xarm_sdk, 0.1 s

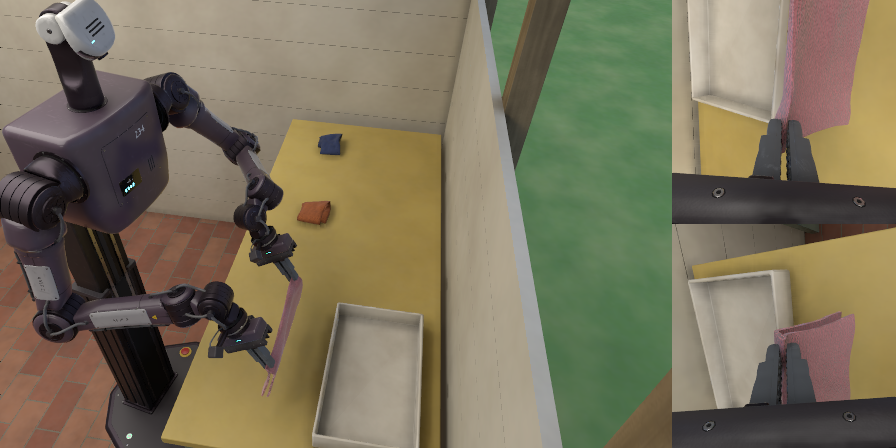R 506 -165 229, 53 0 -85, -84 -16 -52, 4. L 454 100 232, 53 -1 -85, -84 -16 -52, 4. Base. Camera 850 -749 1280, -23 70 -68, 94 33 3
right.set_servo_cartesian([505.6, -165.4, 228.8, -148.6, -4.6, -82.1])
right.set_gripper_position(34)
left.set_servo_cartesian([454.5, 99.7, 231.7, -148.5, -5.2, -82.1])
left.set_gripper_position(34)
base.move(0.0, 0.0, 0.0)

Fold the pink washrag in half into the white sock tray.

right.set_servo_cartesian([512.5, -164.5, 226.0, -148.9, -4.6, -82.1])
right.set_gripper_position(0)
left.set_servo_cartesian([461.1, 101.0, 228.8, -148.8, -5.2, -82.1])
left.set_gripper_position(11)
base.move(37.2, 8.0, 0.9)
